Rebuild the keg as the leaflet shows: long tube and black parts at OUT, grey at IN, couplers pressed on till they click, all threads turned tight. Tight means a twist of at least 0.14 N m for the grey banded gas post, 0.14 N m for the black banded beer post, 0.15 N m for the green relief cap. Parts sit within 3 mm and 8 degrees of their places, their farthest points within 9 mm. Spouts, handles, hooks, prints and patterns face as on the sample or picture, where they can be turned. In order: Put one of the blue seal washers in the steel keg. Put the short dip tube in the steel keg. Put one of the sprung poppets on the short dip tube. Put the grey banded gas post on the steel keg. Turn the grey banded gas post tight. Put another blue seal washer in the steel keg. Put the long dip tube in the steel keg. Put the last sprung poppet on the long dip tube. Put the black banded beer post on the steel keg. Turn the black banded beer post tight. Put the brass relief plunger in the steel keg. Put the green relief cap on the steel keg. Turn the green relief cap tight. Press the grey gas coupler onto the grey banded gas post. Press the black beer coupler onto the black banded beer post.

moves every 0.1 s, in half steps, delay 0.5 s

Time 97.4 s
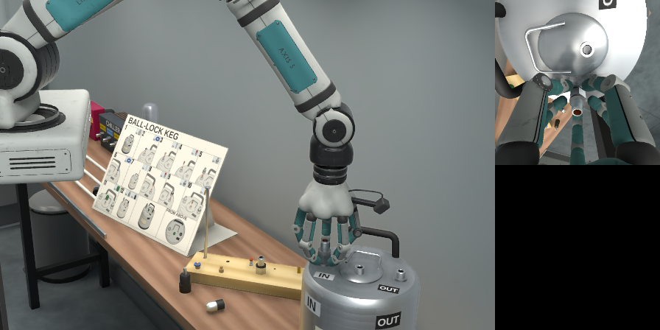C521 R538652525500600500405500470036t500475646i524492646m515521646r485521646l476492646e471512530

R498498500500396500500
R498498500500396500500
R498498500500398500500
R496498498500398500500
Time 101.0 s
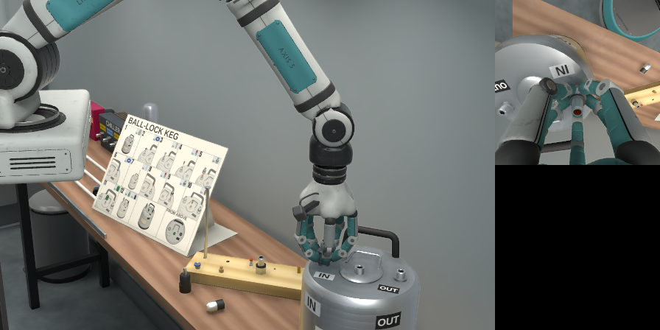C521 R538652526500600500520500598019t500483645i516494645m511514646r490514645l483496645e471512530

R498496498500602498500
R498496498500604500500
R500496498500604500500
R498496498500604500500
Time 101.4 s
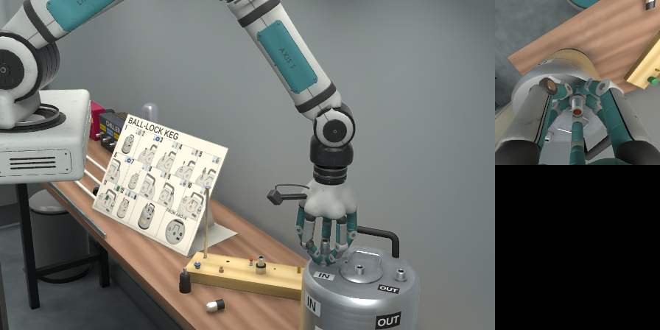C521 R538652526500600500584501554019t500483645i516494645m510514646r490514645l483495645e471512530

R498496498500604500500
R498496498500604500500
R498496500500604500500i473511480l527506481
R498496500500604500500
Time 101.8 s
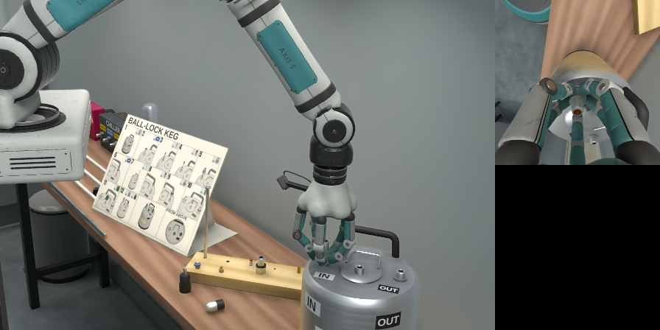C521 R538652526500600500598500478019t500483645i516494645m510514646r490514645l483495645e471512530

R498496498500602500500
R498496498500602500500
R498496498498604500500
R498496498498604500500
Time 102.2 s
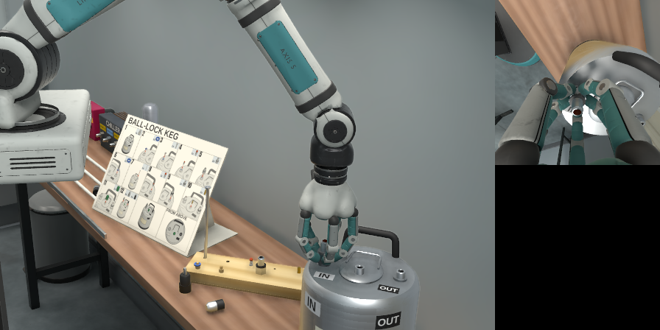C521 R538652526499600500552500415019t500483645i516494645m510514646r490514645l483495645e471512530

R498496500500604498500
R498496500500604498500
R498496498500604500500i474511480l528505481
R498496500500604500500
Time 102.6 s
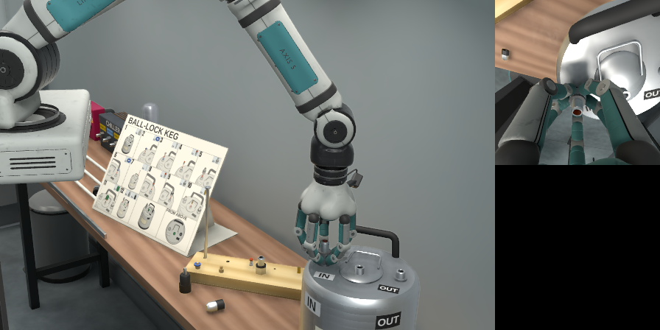C521 R538652526499600500476500403019t500483645i516494645m510514646r490514645l483495645e471512530

R498496500500582500500t500512494i484507491m489485490r510487491l516503491
R498496500500540500500t500501499i498500499m499498499r501499499l502501499
Rt500499500i500499500m500501500r500501500l499500500
Ri500500499
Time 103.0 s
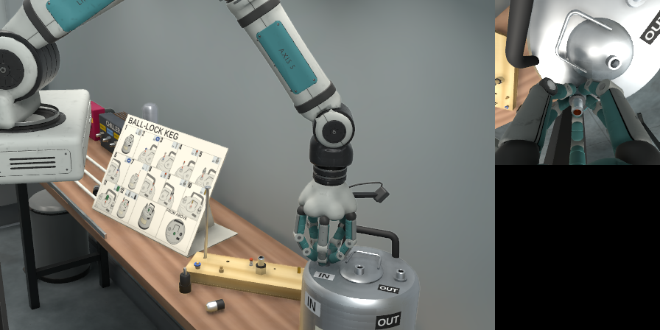C521 R538652526500600500414500450019t500483645i516494645m510514646r489514645l483495645e471512530

R498498498500498500500t500500499i500500499m500500499r500500499l500500499
Rt500499499i500500499m500500499r500500499l500500499
Rt500496499i504499499m502503499r498503499l496498499
R498496500t500494500i507498500m504505499r496505500l494497500
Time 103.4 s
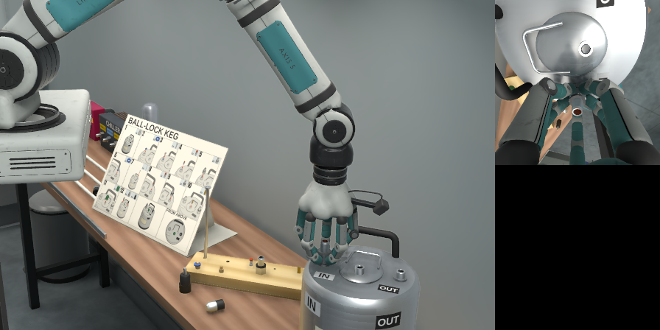C521 R538652526500600500401500485022t500481646i518494646m511516647r489515646l482495646e471512530

Rt500495501m504505500r497505501l494497501
Ri504499501l497499501
R498500500500496500500m501501501l499500501
R498500498500460500500t500499501i501500501
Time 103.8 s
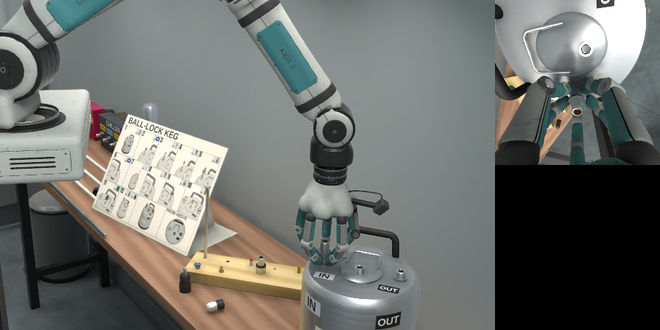C521 R538652525500600500401500485025t500479645i519493645m512517646r488517645l480494645e471512530

R498498498500420500500
R498498500500402500500
R498498500500398500500
R498498500500396500500
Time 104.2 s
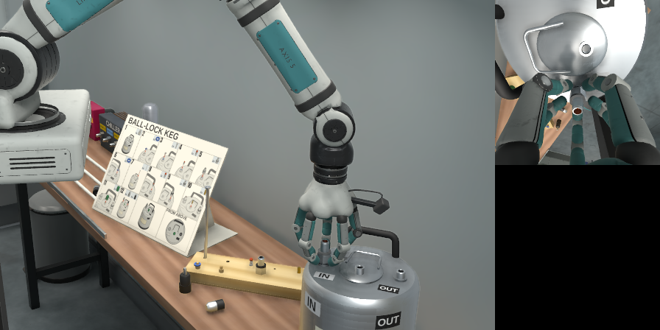C521 R538652526500600500401500483036t500474646i525492646m516522646r485521646l475492646e471512530

R498498498500396500500
R498498498502396500500
R498498500502398500500
R498498500500398500500
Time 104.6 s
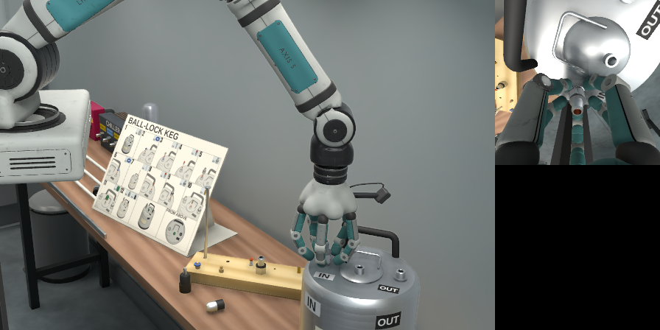C521 R538652526500600500435500424037t500473647i525492647m515521646r485521646l475492646e471512530

R498498500500396500500
R498498498500396500500t500501500i499500500
R498498498500398500500t500505498i494502498m497495498r503496498l505502498
R498498500500398500500t500501500i498501500m499499500r501499500l501500500
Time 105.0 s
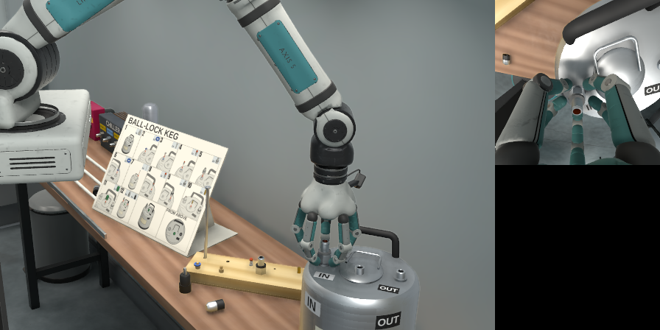C521 R538652526500600500509500400037t500474647i525492647m515521646r485521646l475492646e471512530

R498498500500398500500t500504499i494502498m496495498r503495498l506502498
R498498498500396500500t500499501i502500501m501501501r499501501l499499501
R498498498500396500500
R498498500500398500500i503499501
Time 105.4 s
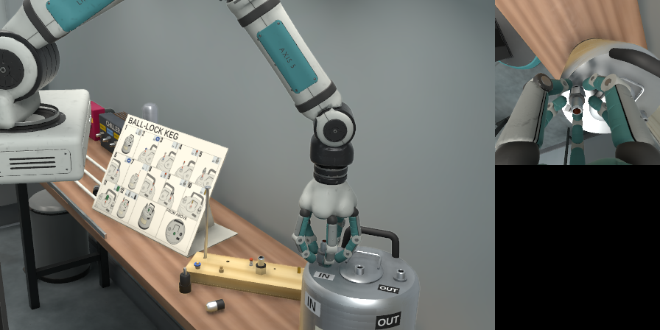C521 R538652525500600500577500436035t500475646i524492646m515520646r485521646l476492646e471512530

R498498500500398500500t500499500
R498498500500396500500
R498498498500396500500
R498498498500398500500
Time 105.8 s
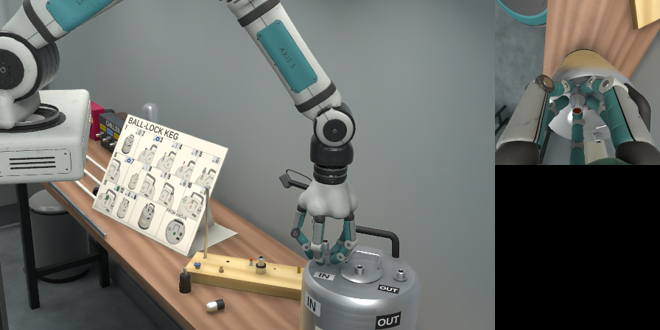C521 R538652525500600500599500511031t500476646i523493646m514519646r486519646l478493646e471512530

R498498500500398500500
R498498500500396500500
R496498500500396500500
R496498498500398500500
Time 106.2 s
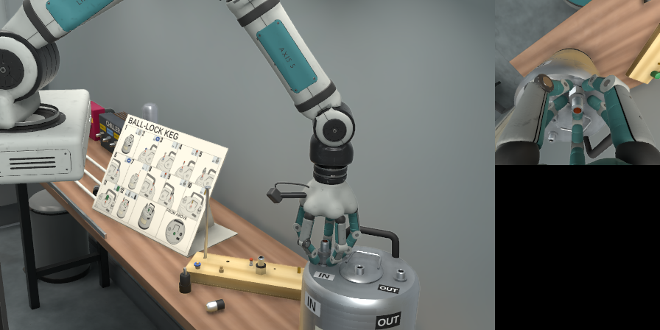C521 R538652525500600500554500584033t500475647i524492647m515520646r485520646l477492646e471512530

R498498498500398500500
R498498500500398500500
R498498500500424500500t500504500i497501500m498497500r502498500l503501500
R498498500500464500500t500505500i495501500m497497500r502497500l504502500
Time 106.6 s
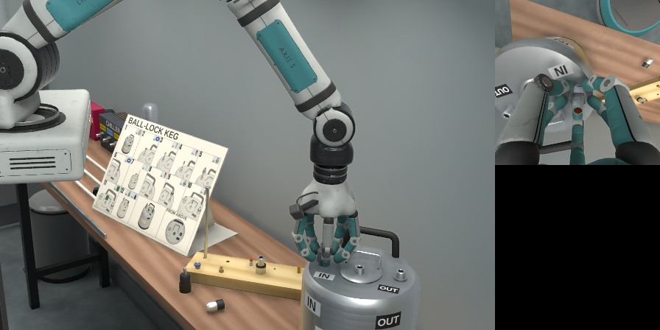C521 R538652526500600500487500599033t500475647i524492647m515520646r485520646l477492646e471512530

Rt500505500m497496500r503497500
Rt500505500i495502500m497496500r503496500l504502500
R498498498500528500500i496502500m497496500l504501500
R498498498500572500500t500501500i499501500m499499500r500499500l501500500
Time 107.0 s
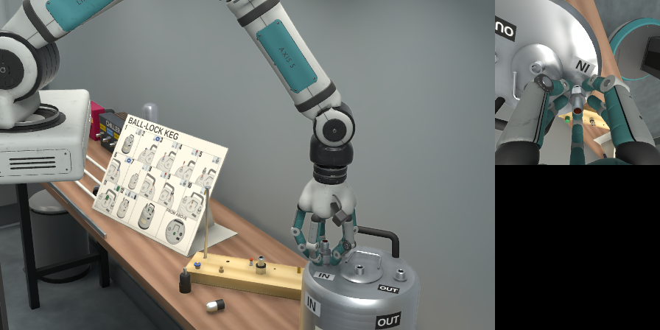C521 R538652526500600500426500567032t500476647i523492647m514519647r486520646l477492646e471512530

R498498500500596500500t500509495i488504493m492489492r507489493l512503493
R498500500500602498500t500517490i478507485m486480484r514481485l521507486
R498500500500604498500t500518489i477508484m485480484r514481485l522507485
R498496500500604500500t500519488i475508483m484479482r515480484l523507484
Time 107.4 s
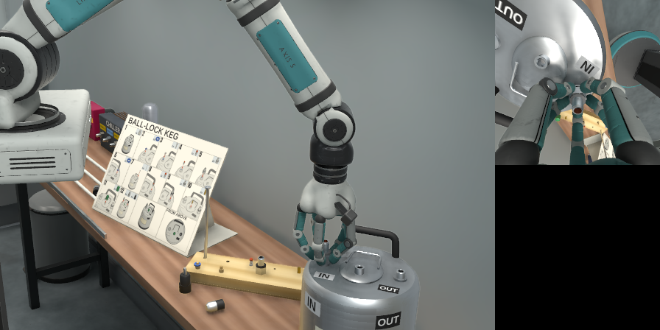C521 R538652525500600500429500570023t500481647i518494647m512516647r488517647l481494647e471512530

R498496500500604500500t500521486i473509480m482477479r517478481l526508481
R498496500500604500500i472509480
R498496500500604500500m481477479
R500496500500604500500
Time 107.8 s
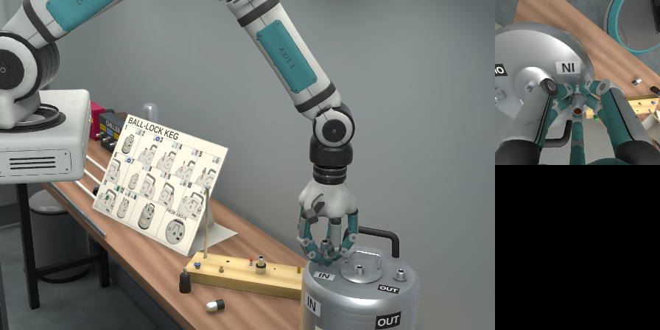C521 R538652525500600500508500600019t500483646i517495646m511514646r489514645l483495645e471512530

R500496500500602500500
R500496500500602498500
R500496500500604498500
R500496498500604500500
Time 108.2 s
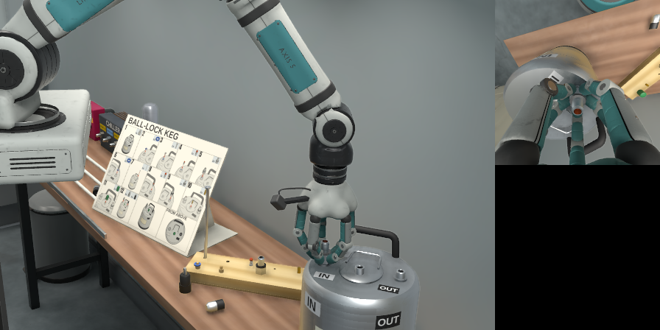C521 R538652525500600500577501564019t500483646i516495645m511514646r489514645l484495645e471512530

R500496498500604500500
R500496498500604500500
R500496498500604500500
R500496498500604498500i472507480r518479481
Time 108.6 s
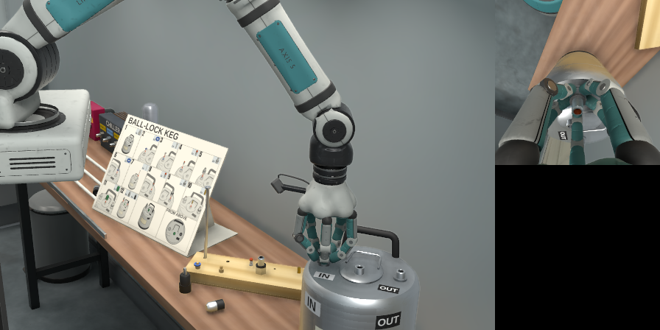C521 R538652526500600500600500490019t500483646i516495645m511514646r489514645l484495645e471512530

R498496498498604498500
R498496498500604500500
R500496498500602500500
R498496498500602500500
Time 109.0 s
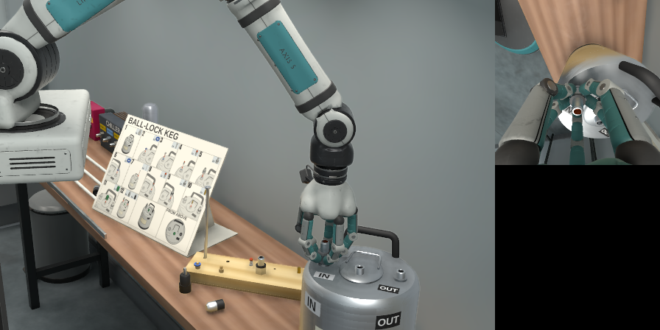C521 R538652526499600500570501428019t500483646i516495645m510514646r489514645l484495645e471512530

R498496498500604500500
R498496498500604500500
R498496498500604500500
R498496498500604500500
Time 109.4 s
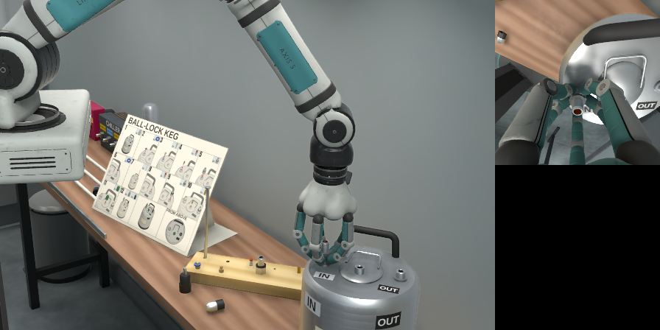C521 R538652526500600500498500400019t500483646i516494645m511514646r489514645l484495645e471512530

R498496498498604500500
R498496498498586500500t500513492i482505489m488485488r512486489l516505490
R498496498500544500500t500502499i497501499m498497499r502497499l503501499
Rt500499500i501500500m500501500r499500500l499500500
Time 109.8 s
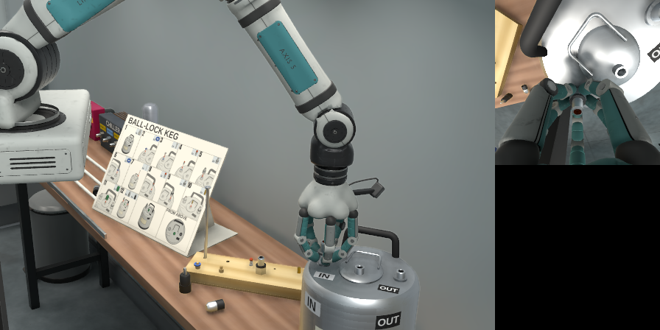C521 R538652526500600500420500440019t500483646i516494645m511514646r489514645l484495645e471512530

hold
Rt500500499i500500499m500500499r500500499l500500499
R498498500t500500499i500500499m500500499r500500499l500500499
Rt500496499i504499499m502503499r498503499l497499499
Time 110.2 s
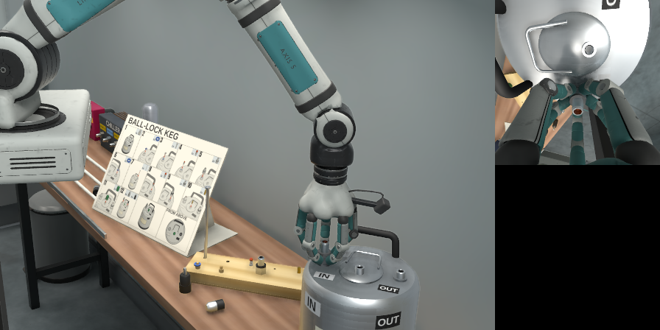C521 R538652526500600500401500484020t500482646i517494646m511514646r489515645l483495645e471512530

Rt500493500i507498500m504505500r497506500l494497500
Rt500494501i506498501m503505501r497505501l494497501
R496498500500484500500r498503501l497498501
R498498500500444500500l499499501
R498498498500410500500
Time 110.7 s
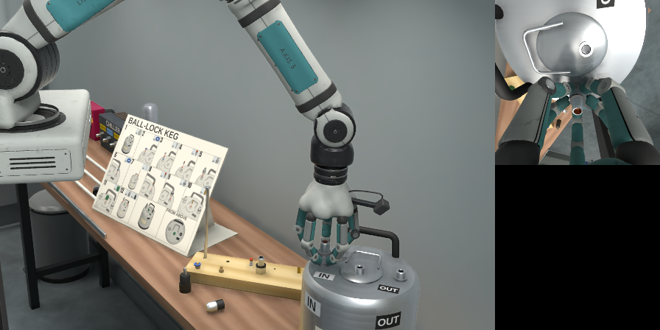C521 R538652526500600500401500485025t500480645i519493645m513516646r487517645l480495645e471512530

R498498498500398500500
R498498500500396500500
R498498500502396500500
R498498500502398500500
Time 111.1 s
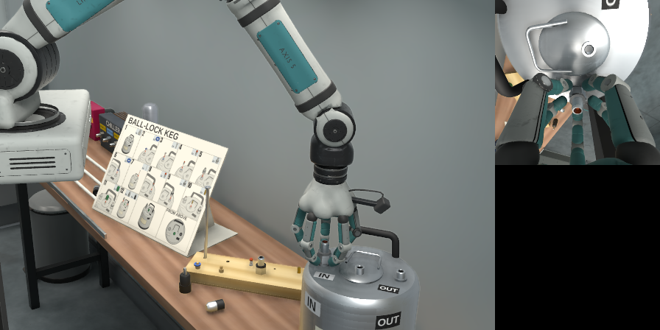C521 R538652526500600500406500466036t500474646i525492646m515521646r485521646l475492646e471512530

R498498498500398500500
R498498498500396500500
R498498500500396500500
R498498500500398500500t500501500m499499500
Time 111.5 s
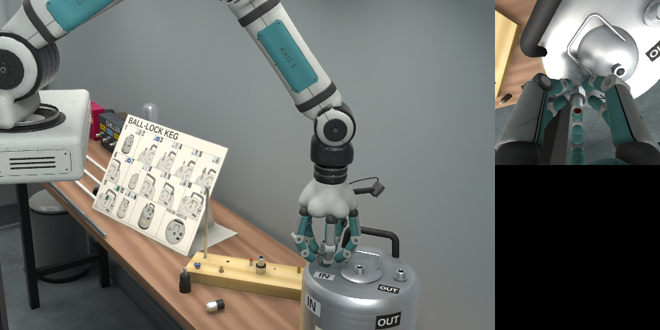C521 R538652526500600500459500409036t500474646i525492646m515521647r485521646l475492646e471512530

R498498500500398500500i499501500r500499500l501501500
R498498498500398500500i501500500m500499500r499501500l499500500
R498498498500396500500t500501500i499500500m499499500r501500500l501500500
R498498498502396500500t500506498i492503497m495493496r505494497l508503497
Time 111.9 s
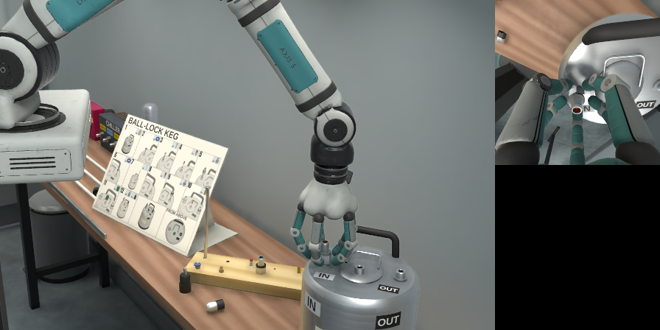C521 R538652526500600499545500411036t500474646i525492646m515521647r485521646l475492646e471512530

R498498500500398500500t500511495i485505493m491487492r509488493l515505493
R498500500500398500500t500499501i501500501m501502501r500500501l499500501
R498498500500396500500t500495502
R496498498500396500500t500494502i507497503m506506503r495506504l493498503
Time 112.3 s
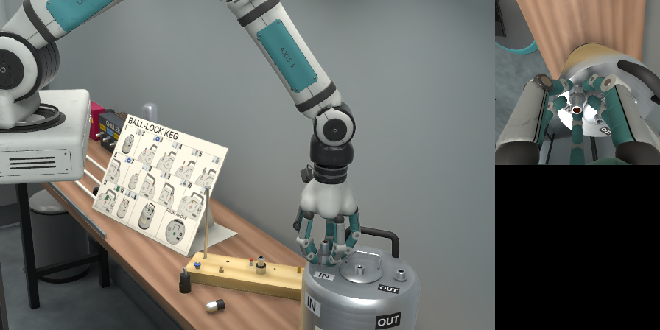C521 R538652526500600500595500470034t500475646i524492646m515520646r485521646l476492646e471512530

R498498498500398500500t500497501i503499502m503503502r498503502l497499502
R498498500500398500500t500499500i501500500m501501500l499500500
R498498500500396500500t500501500
R498498500500396500500t500501500r500499500
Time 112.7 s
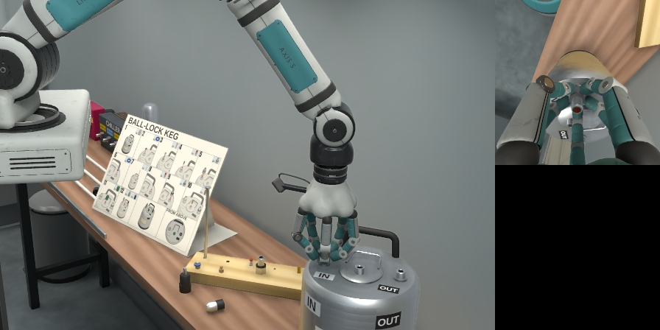C521 R538652526500600500593500538029t500477646i521493646m513518645r487518645l479493645e471512530

R498498498500398500500
R498498498500398500500
R498498500500396500500
R498498500500396500500
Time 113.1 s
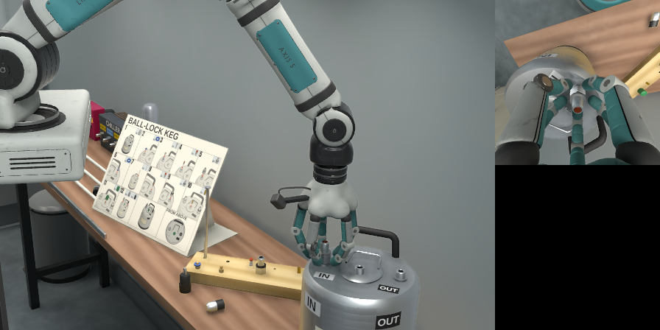C521 R538652526500600500538500592035t500475647i524493647m515521647r485521647l476493647e471512530

R498498500500398500500
R498498500500398500500
R498498500500402500500t500502500i499500500m499499500r502498500l501500500
R498498498500436500500t500505500i496501500m497497500r504496500l504501500
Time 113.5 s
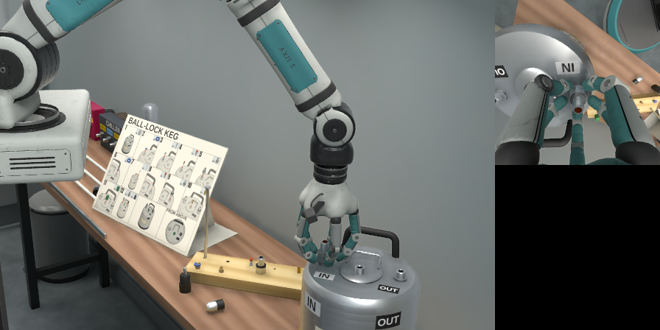C521 R538652526500600500461500592034t500475647i524493646m515521646r485520647l476493646e471512530

R498498498500476500500t500505500r504495500
R498498498500494500500t500505500i495501500m497496500r504495499l504501500
Rt500504500i495501500m497496500l504501500
Ri495501500m497496500r501499499l504501500
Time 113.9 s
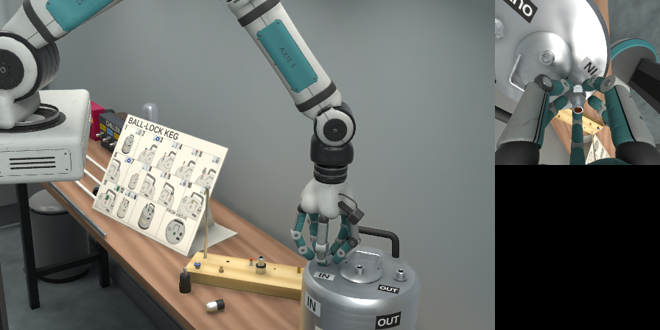C521 R538652526500600500408500538033t500476647i524493646m515520646r485520647l476493646e471512530

R498500500500506498500t500504497i495502497m497496497r504494496l505501497
R498500500500540498500t500512493i486505491m491487491r511484490l515505491
R498500500500578500500t500513492i484505489m490486489r512483488l516505490
R498498500500596500500t500514492i483506489m489485489r512483488l517505490
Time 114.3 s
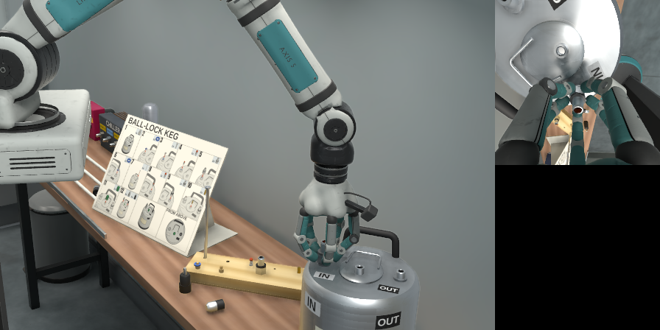C521 R538651526500600500404500527023t500481647i518494647m512517647r489516647l481494647e471512530

R498498498500600500500t500518489i478509484m485481484r515478482l522507485
R498498498500600500500t500520487i475510481m483478481r517475479l525508482
R498498500500600500500t500521486i474510480m483477480r518474478l527508481
R498498500500600498500
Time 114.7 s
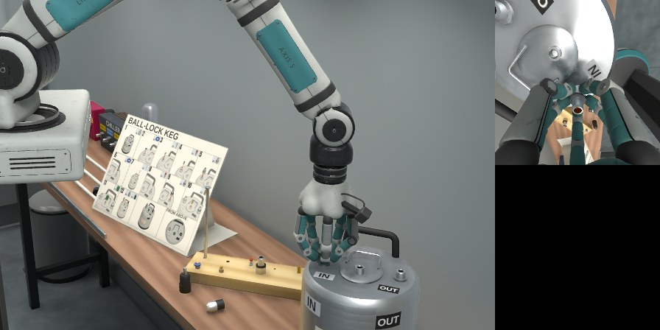C521 R538652526500600500417500555020t500483646i517494646m511515646r490515646l483495645e471512530

R498498500500600498500i474511481l526507482
R498498500500600500500
R498498500500600500500
R498500500500600500500
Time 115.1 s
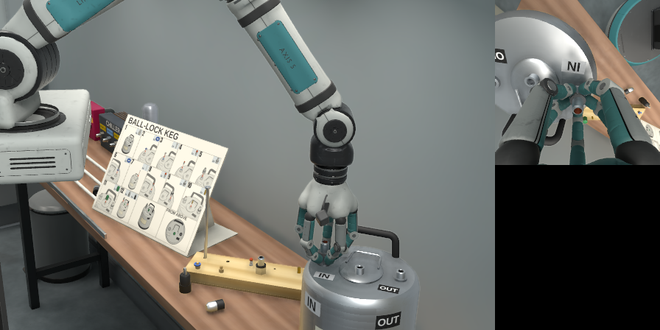C521 R538652525500600500478500598019t500483645i516494645m510515645r490514646l483495645e471512530

R498500500500600500500
R500500500500600500500
R500500500500600500500
R500500500500600500500
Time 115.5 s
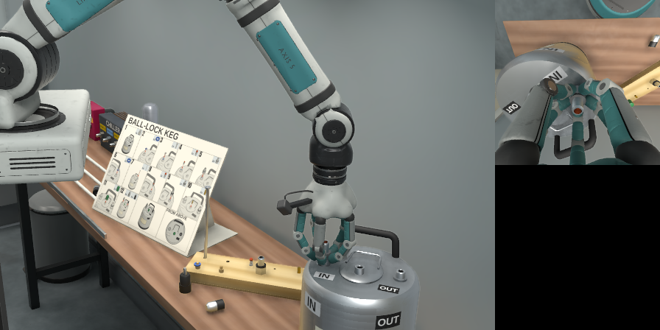C521 R538652525500600500560500580019t500483645i516494645m510515645r490514646l483495645e471512530

R500500500500598500500i474512481r517474479l527506482
R500500498500580498500
R500502498500556498500
R500502498500536500500
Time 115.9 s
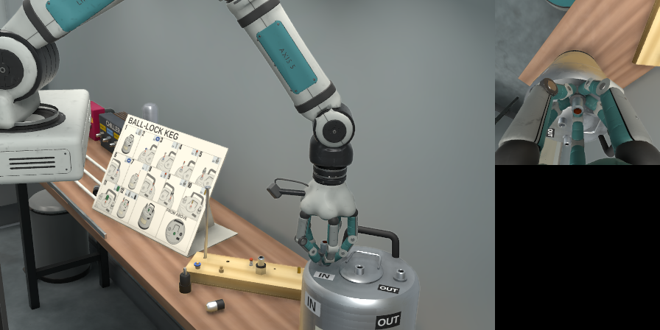C521 R538652526500600499597500525019t500483645i516494645m510515645r490514646l483495645e471512530

R500500498500524500500
hold
hold
R500502498500536500500
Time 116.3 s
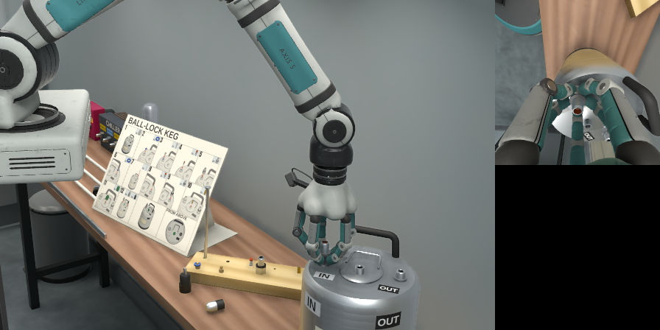C521 R538652526500600499594500465019t500483645i516494645m510515645r490514646l483494645e471512530

R500502498500564500500
R500500498500546498500
hold
Ri475513481m484477481r516473478
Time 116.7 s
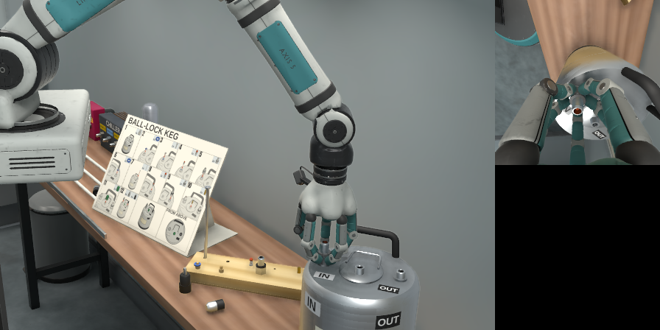C521 R538652526500600499589500455019t500483645i516494645m510514645r490514646l484494645e471512530

hold
R500500498500506500500
R500500498500534500500
R500500498500560500500
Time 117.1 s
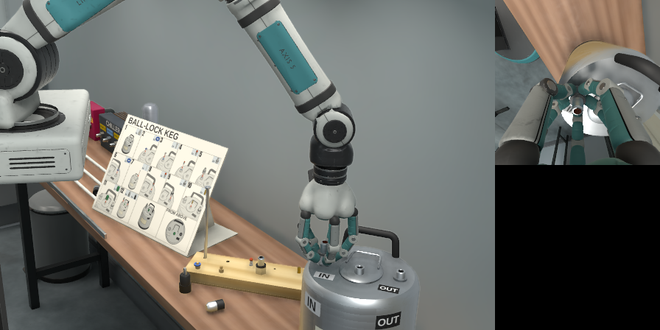C521 R538652526500600500571500429019t500483645i516493645m510514645r490514646l484494645e471512530

R500500498500544498500i476515481m481479481l526506482
R500500498500516498500i476518481m478481481r511470479l526503483
Ri476519481r509469479l526500483
Ri477520481m476482481r508469479
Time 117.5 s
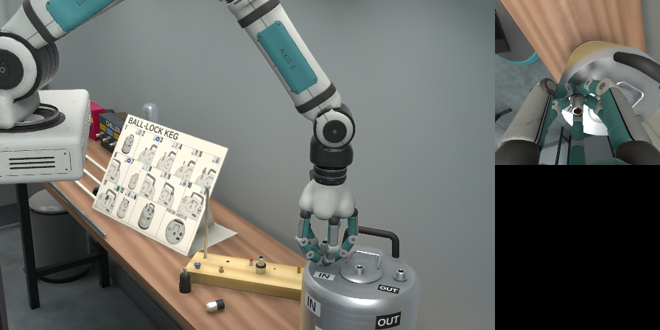C521 R538652526499600500562500422019t500483645i516493645m512513645r492515646l484495645e471512530

R498498498500500500500
Ri477522480r507468479l526499483
hold
Ri477523480m475482480l526498483
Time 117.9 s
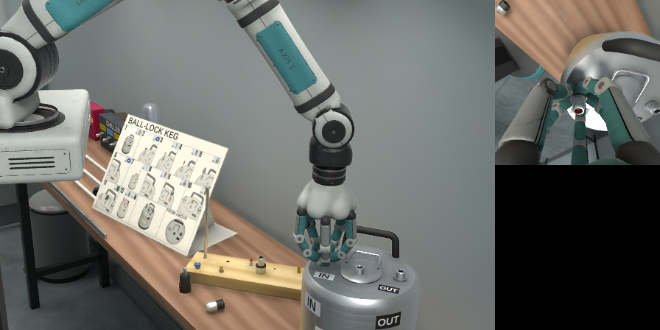C521 R537652525500600500547500412019t500483645i515490645m514512645r495516645l484497644e471512530

R498498500500500500500t501521487r507467478l526497483
hold
Rt501521487i477524479m474483480r506467478l527497483
hold
Rt501520487i477523479m476482480r507468478l526498483
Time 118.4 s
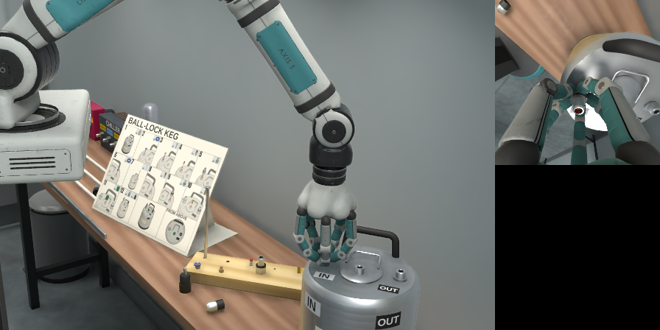C521 R537652525500600500548500412019t500483645i516491645m514512645r494516645l485497644e471512530

Rt500510494i487511491m489490492r505484491l513500493
R500500498500506500500t500499500i499500500m500499500r501500500l501500500
R502500498i501500500m500501500r499500500l500499500
Rr499500500l500499500
Rt500500499m499501499l500499499
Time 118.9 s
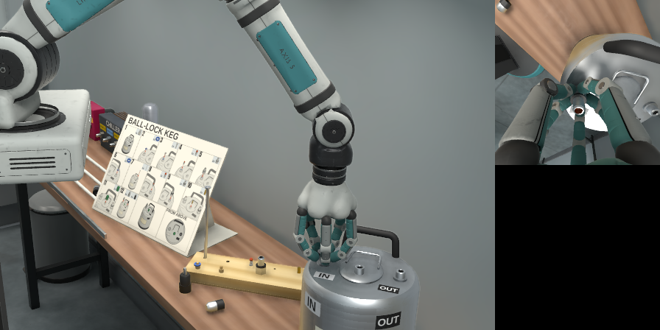C521 R537652526500600500549500413019t500483645i516491645m514513645r494516646l485496644e471512530

Rt500499500i501501500m500502500r498501500l499499500
Rt500495500i505501500m502505500r495504500l495497500
R500500500t500493500i508502500m501507501r492505500l493496500
Ri508502501m500506501r493503501l493495501
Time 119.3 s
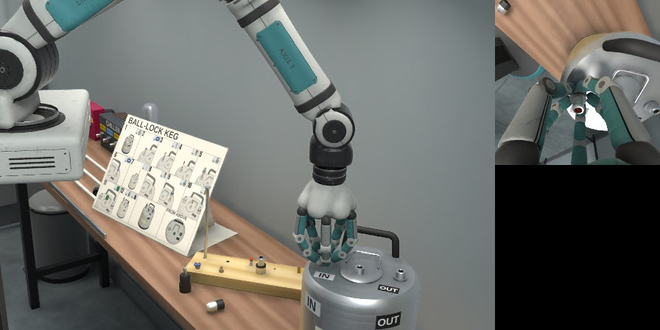C521 R537652525499600500547500412023t500481646i517489646m516513645r494518646l482497645e471512530

Rt500497501i504501501m499503501l497498501
Ri501501501r498500501
Rl500500501
hold
R498486498500496500500m500501500
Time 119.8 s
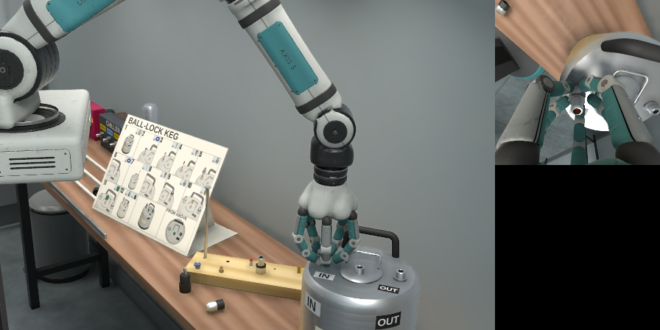C521 R538653526499600500547500412033t500475646i523491645m517519646r488521646l477494645e471513530

R498464500500490500500r500499500
R496442502500484500500t500504500i497501500m498498500r502496500l504501500
R493426505500480500500t500504498i495502498m496496498r503494497l506502498
R475446527500476500500t500512495i484505492m490487493r510486492l516505492
R451488557500472500500t500501500i499500500m499499500r500499500l501500500
